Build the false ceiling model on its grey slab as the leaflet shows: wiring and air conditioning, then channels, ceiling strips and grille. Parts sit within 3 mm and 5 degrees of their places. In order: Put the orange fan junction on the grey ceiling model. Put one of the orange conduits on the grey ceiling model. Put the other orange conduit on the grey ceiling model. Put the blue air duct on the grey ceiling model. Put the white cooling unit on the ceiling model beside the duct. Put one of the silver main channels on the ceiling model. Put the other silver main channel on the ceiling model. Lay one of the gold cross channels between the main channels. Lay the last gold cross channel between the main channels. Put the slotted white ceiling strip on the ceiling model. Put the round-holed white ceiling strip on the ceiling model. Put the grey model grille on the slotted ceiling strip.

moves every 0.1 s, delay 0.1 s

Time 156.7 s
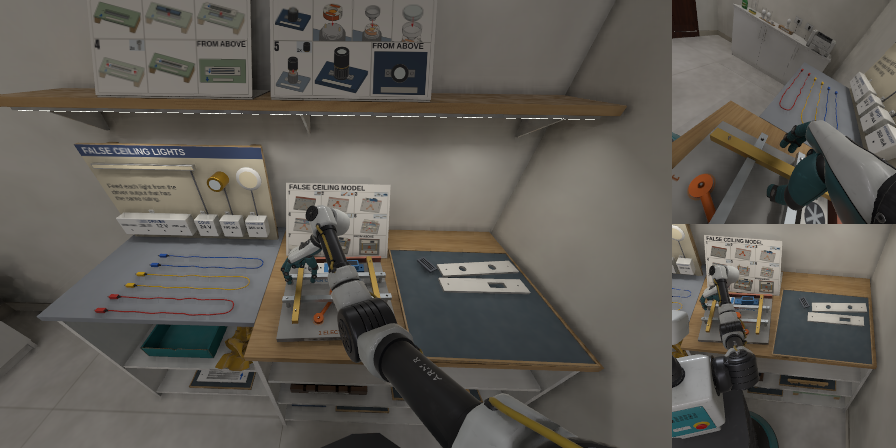C536 R475643368499598479400499499064t515509624i523587625m504588625r490540566l479539560e515605305

R556496502502516500500t500498500
R560500502502517499500m501500500
R560501502502517499500
R559501502501517499500
R560501503502518499500
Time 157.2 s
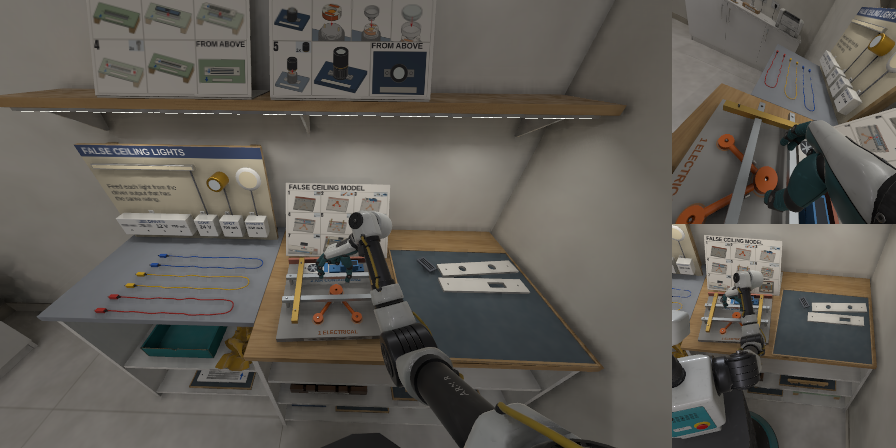C536 R506642370494598484405499530069t515505624i523589625m506589625r490540566l479539560e542619298

R559501502502518499500
R560501502502517499500
R560500502502517499500
R560500503502517499500
R559501503501518499500
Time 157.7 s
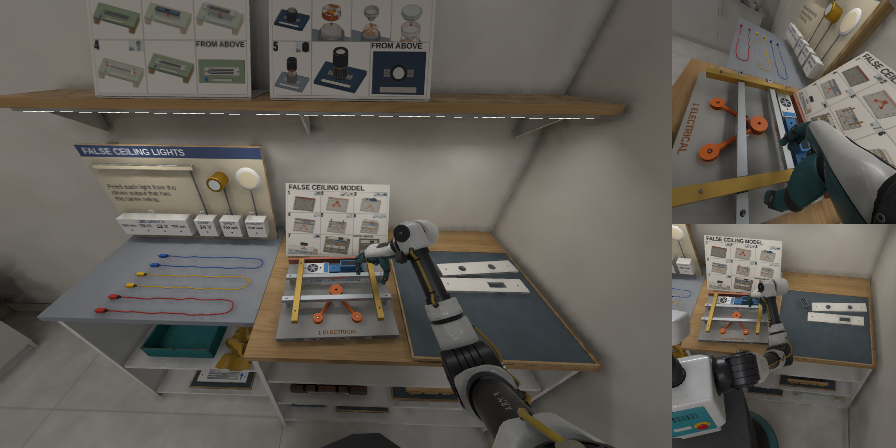C536 R536643372491599489418499557069t515505624i523588625m506589625r490540566l479539560e571619289

R559501502501518498500
R559500502502517498500
R559500502502517498500
R559500503502517498500
R559501503501518498500
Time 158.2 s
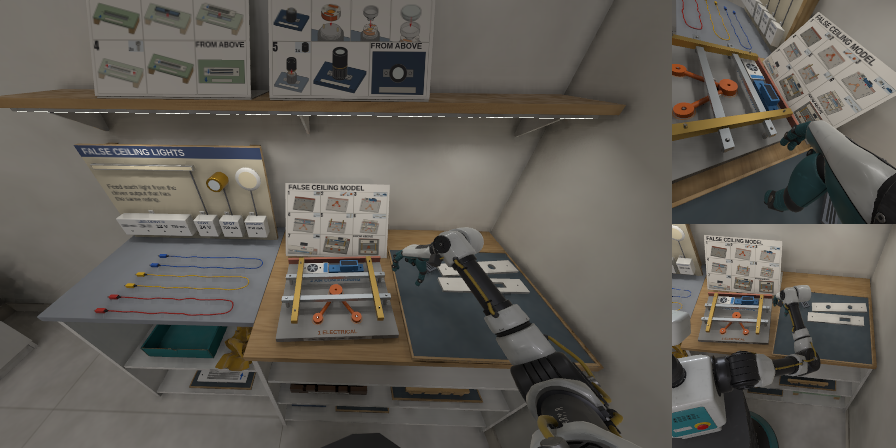C536 R565644374491599494439499579069t515505624i523588625m506589625r490540566l479539560e595608280

R559500503501517498500
R559500502501517498500
R559500502501517498500
R559501503501518497500
R559501503501518497500
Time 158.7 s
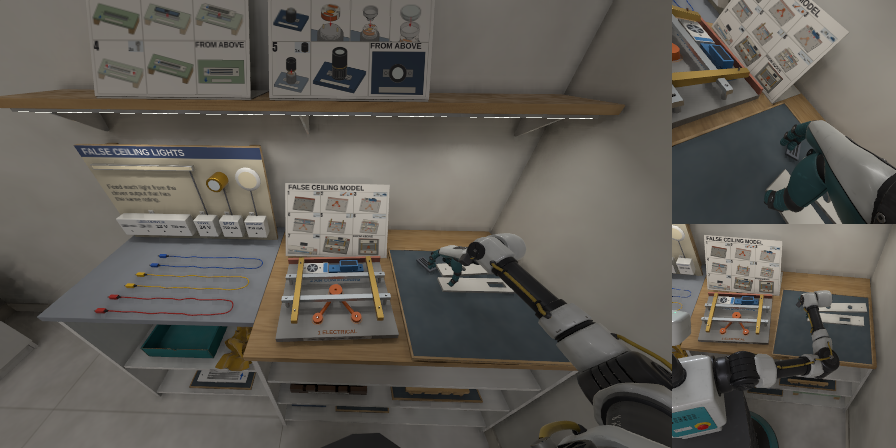C536 R595645376493600498465499594069t515505624i523588625m506589625r490540566l479539560e608594274

R559501503501518497500
R558500503501517497500
R558500503501517497500
R554502502500516497500
R547506502500514498500
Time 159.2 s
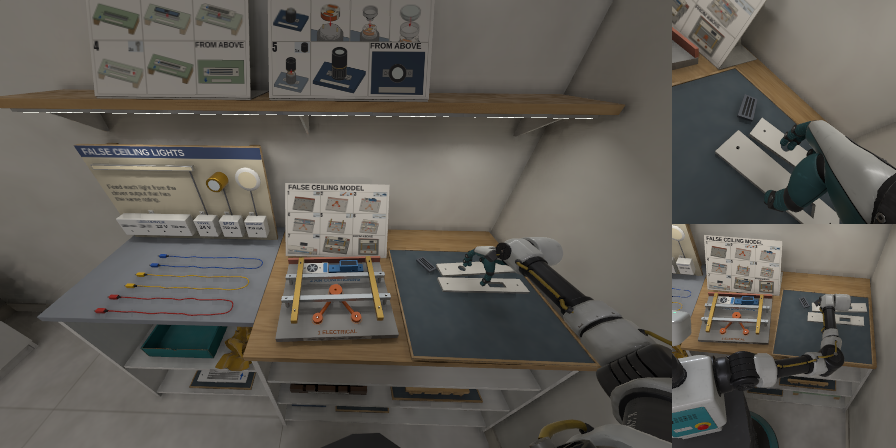C536 R625647378497600500494499600069t515505624i523588625m506589625r490540566l479539560e609590275

R528512501500509498500
R511516500
R500511499500501499500
hold
R498498498
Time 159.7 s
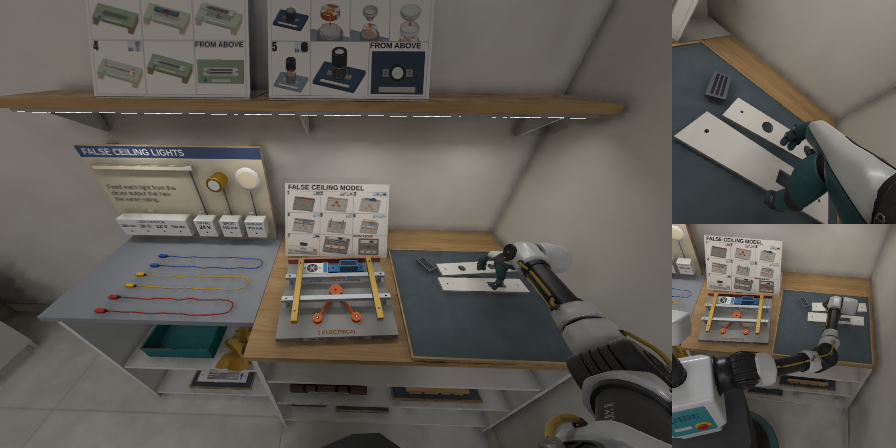C536 R633652378498600500502500600069t515505624i523588625m506589625r490540566l479539560e605595279

hold
hold
R499498499
hold
hold
hold
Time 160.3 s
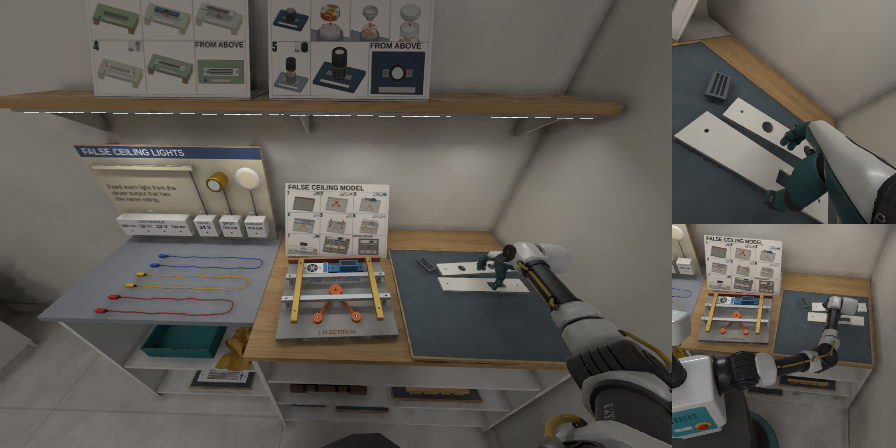C536 R633652378498600500502500600069t515505624i523588625m506589625r490540566l479539560e605595279

R498503497
R498510496
R498516496
R499517497
R499515498
R499512499
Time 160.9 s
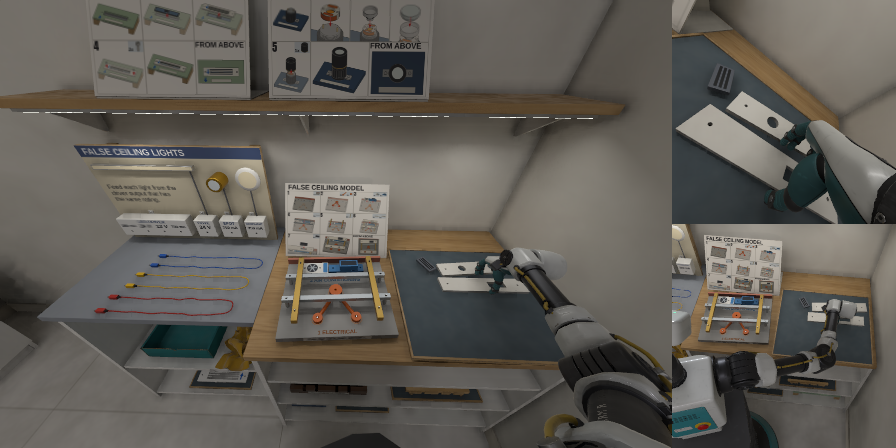C536 R632658378498600500502500600069t515505624i523588625m506589625r490540566l479539560e603597280

R499506499
hold
hold
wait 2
Rt501508500i498494500m498500500
Rt502511501m498498500
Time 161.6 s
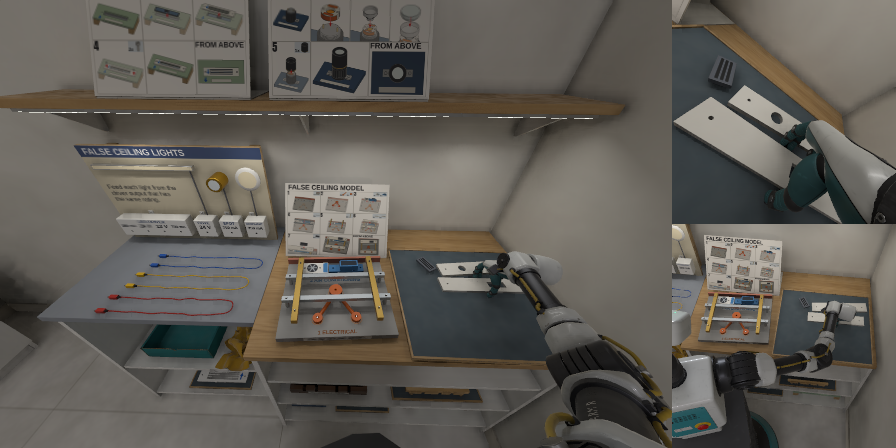C536 R633662378498600501502499600069t515505624i523588625m506589625r490540566l479539560e600599281

Rt502511501i499494500m498496500
Rt502510500i499494500m498496500
Rt501511500i499494500m499496500
Rt501511500m500496501
hold
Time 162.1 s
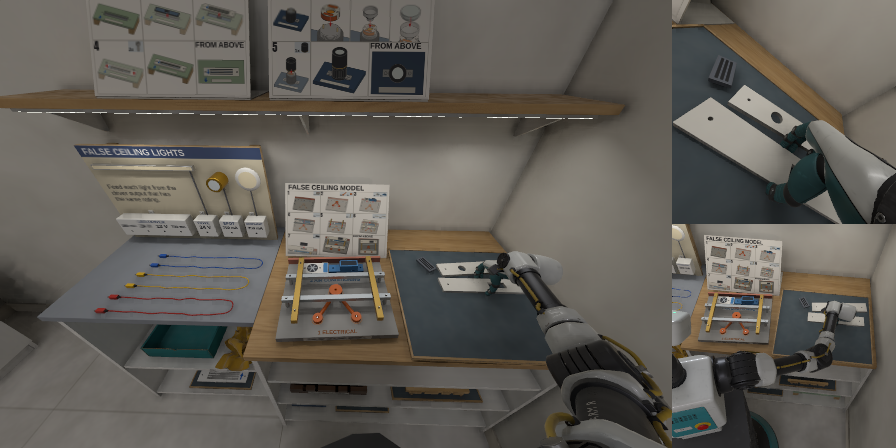C536 R633662378498600500502500600055t516514626i521583626m504584626r490540566l479539560e601599281

Rt500511500m500496501
Rm500495500
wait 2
Rt499512499
hold
R498496498
R498490498
R498484499
R498481499
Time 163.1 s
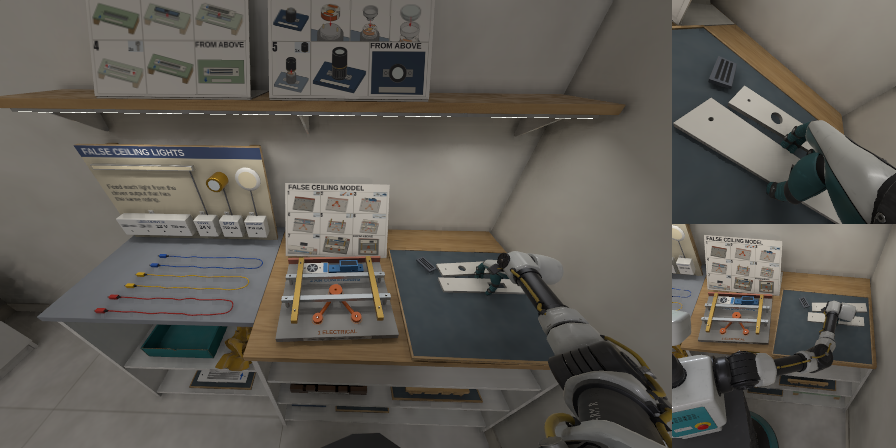C536 R632661377498600500502500600054t515515626i521583626m503584626r490540566l479539560e601599280

R498485499
R498491498
hold
R499497499
hold
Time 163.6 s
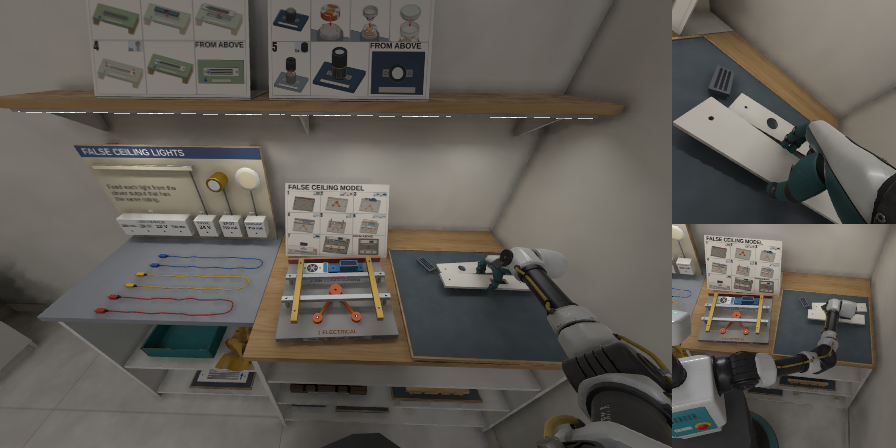C536 R632656377498600500502500600054t515515626i521583626m503584626r490540566l479539560e604596279

hold
hold
R497490498
R494483498
R488474500
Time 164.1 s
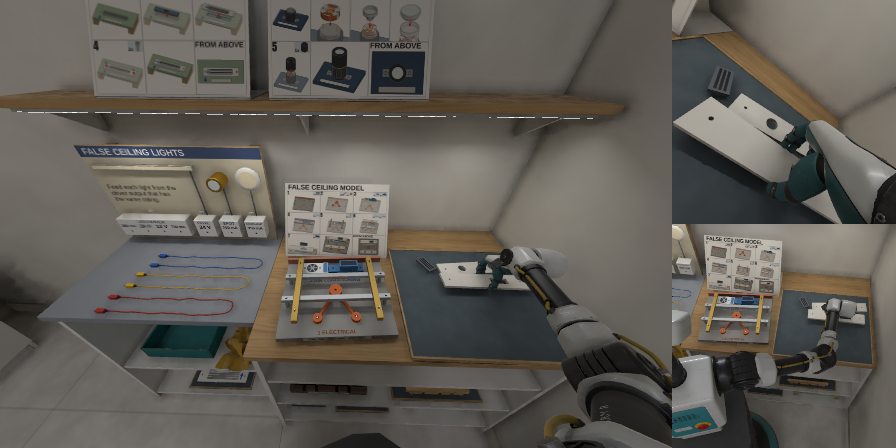C536 R632656378498600500502500600054t515515626i521583626m503584626r490540566l479539560e604596278

R479472501500501500500
R466473503
R453480504500501500500
R444487506500501501500
R441491507500502501500
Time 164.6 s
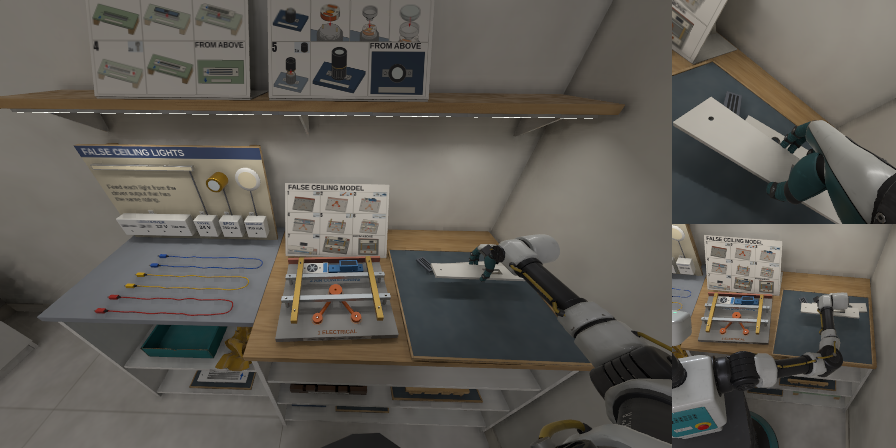C536 R619644379499600501503499600054t515515626i521583626m503584626r490540566l479539560e608592275

R440493508
R440493508500501500500
R440493508499501500500
R439493508
R438494508500501500500
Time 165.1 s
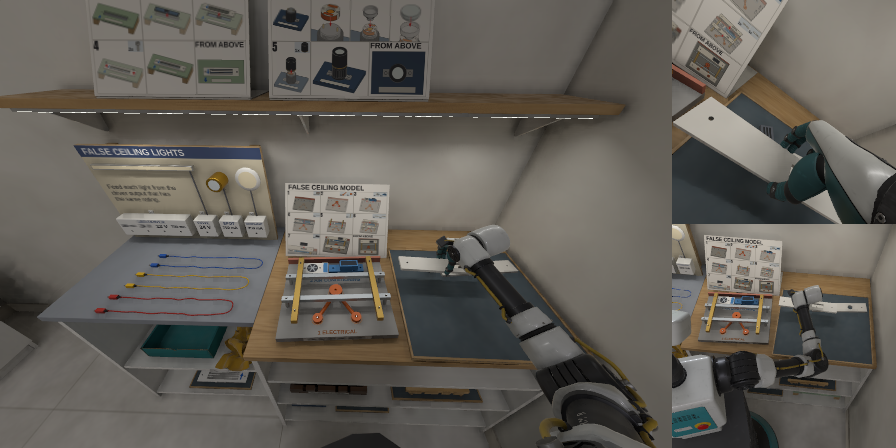C536 R587641384498600500506500600054t515515626i521583626m503584626r490540566l479539560e590611281

R440494508500501500500
R440494507500501500500
R440493507500501500500
R442494507500501500500
R445493507500501500500
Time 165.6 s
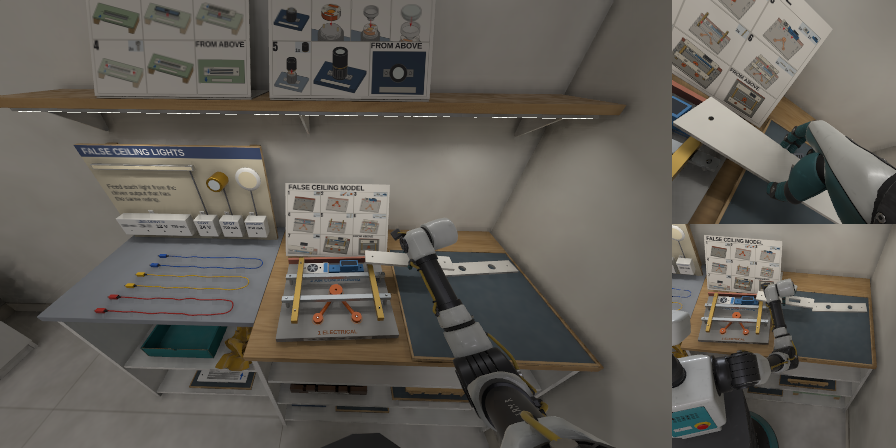C536 R558639388498600500508500600054t515515626i521583626m503584626r490540566l479539560e561622290

R453494505500501500500
R462495504500501500500
R471496502
R480497502
R489497500
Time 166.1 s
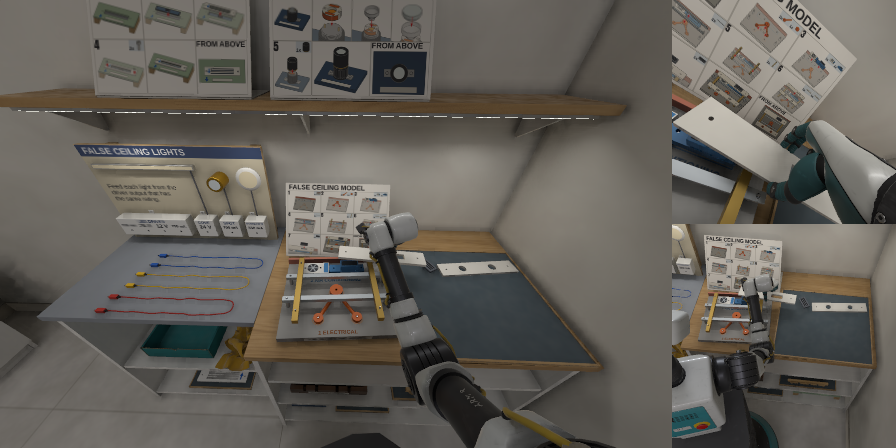C536 R538638391498600500510500600054t515515626i521583626m503584626r490540566l479539560e543622294

hold
hold
hold
hold
B497495505
B493486515
